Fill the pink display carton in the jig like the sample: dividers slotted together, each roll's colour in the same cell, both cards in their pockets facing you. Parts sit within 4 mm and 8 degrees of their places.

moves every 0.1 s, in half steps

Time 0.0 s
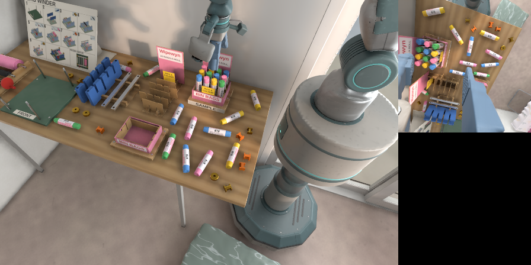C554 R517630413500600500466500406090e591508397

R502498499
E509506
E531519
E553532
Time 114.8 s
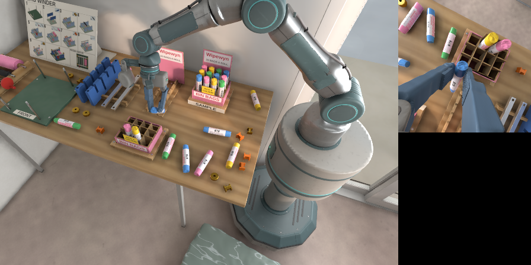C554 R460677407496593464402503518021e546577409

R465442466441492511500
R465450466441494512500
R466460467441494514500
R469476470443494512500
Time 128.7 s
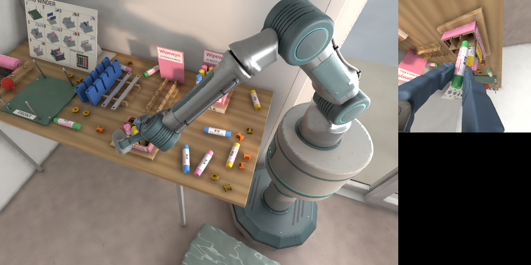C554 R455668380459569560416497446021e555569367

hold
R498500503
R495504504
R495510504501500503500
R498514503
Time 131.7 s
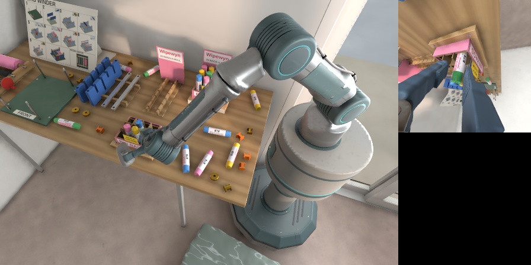C554 R455683378460570560415496448034e548577364

R544472472500520500500
R559490475501532498500
R572508480499544497500
R581522482499550497500
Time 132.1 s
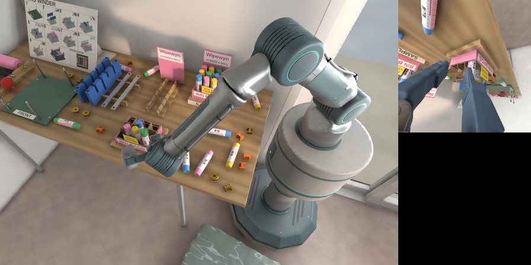C554 R468683372477570567404497471034e550576359

R583528483501552498500
R586530483500554498500
R587530481498554498500
R585530481498554498500
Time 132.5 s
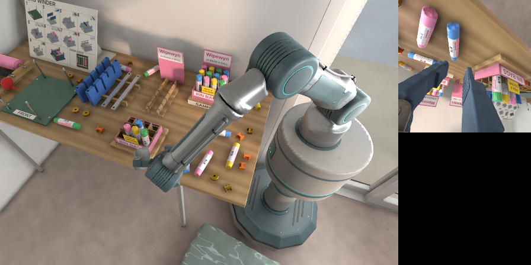C554 R485689368504571570400498509034e548581354

R585530481500554496500
R582530479499552496500
R576526481500548498500
R557520487499536498500
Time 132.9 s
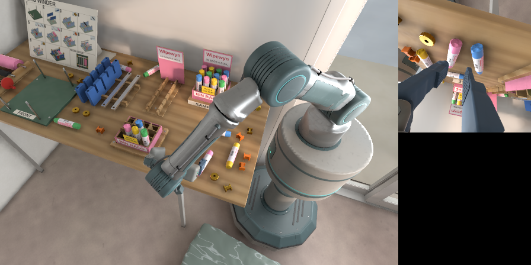C554 R501695364530571564409499543034e546586353

R538512492499524498500
R521506496499512498500
hold
hold
hold
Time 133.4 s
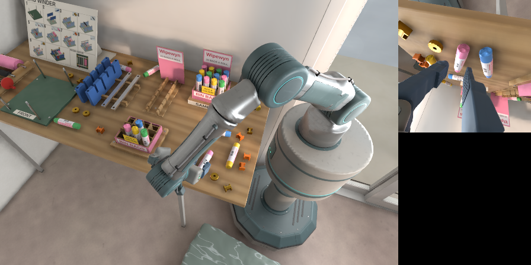C554 R505697363535571562413500549034e545587353

hold
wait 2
R503506501
R503514501
R503524501
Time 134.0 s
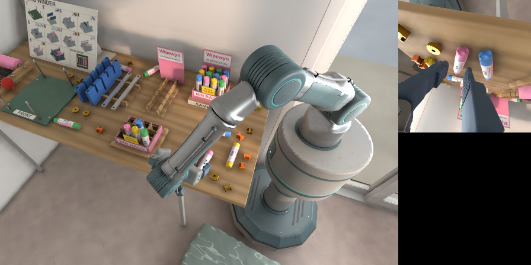C554 R505699363535571562413500549034e544588353

R503528501
R504528500
R504524500
R504516500
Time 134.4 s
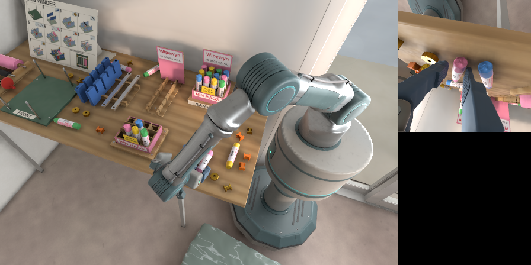C554 R505706362535571562413500549034e542592351

R504508500
hold
hold
R503498501500500500485
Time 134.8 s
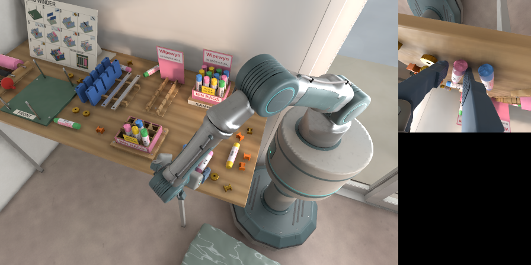C554 R505706362535571562413500549034e542592351

hold
hold
hold
hold
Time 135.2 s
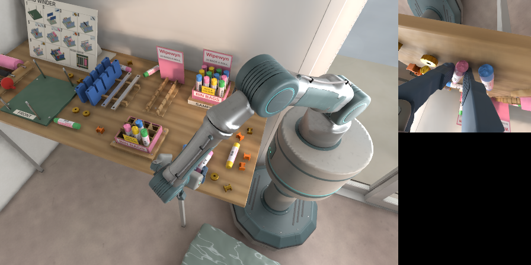C554 R505707362535570562413500549022e542592351

hold
R501488502
R501478502498500501500
R497466504491504500500
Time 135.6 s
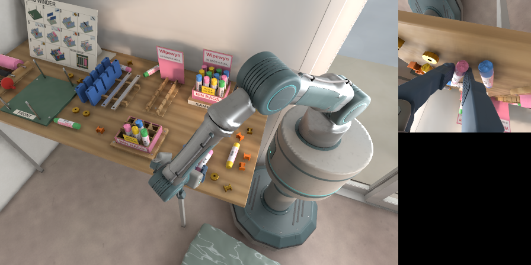C554 R505704362535571561413501549022e543591351

R494458506480510502500
R488458511467516502500
R483462514456520504500
R475464517450522505500
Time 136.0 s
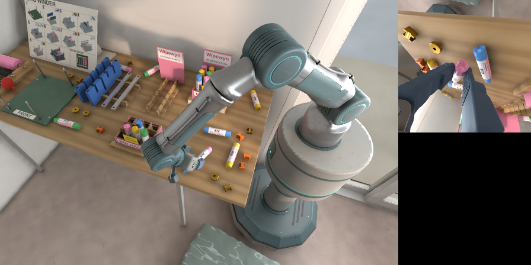C554 R502696365539585536419513558022e545581362

R472464516448522510500
R471464518447522513500
R470464519450524518500
R466462521450524522500
